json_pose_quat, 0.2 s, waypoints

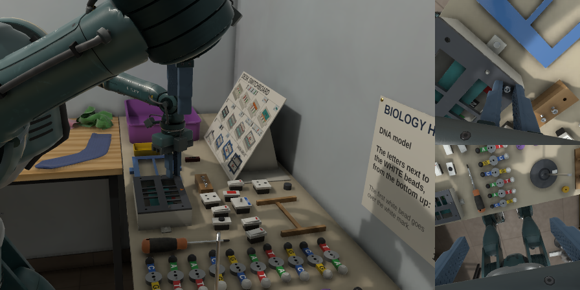R 349 -50 389, 0 0 -100, 0 -100 0, 110. L 398 362 63, 1 -1 -100, 87 49 0, 15. Base. Camera 244 -726 562, 24 91 -35, 97 -24 4
{"right": {"position": [0.349, -0.050, 0.389], "rotation": [0.000, -1.000, 0.000, 0.000], "gripper": 0.110}, "left": {"position": [0.398, 0.362, 0.063], "rotation": [0.005, 0.503, 0.865, -0.003], "gripper": 0.015}, "base": [0.000, 0.000, 0.000]}

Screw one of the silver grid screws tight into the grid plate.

{"left": {"rotation": [0.005, 0.417, 0.909, -0.006]}}
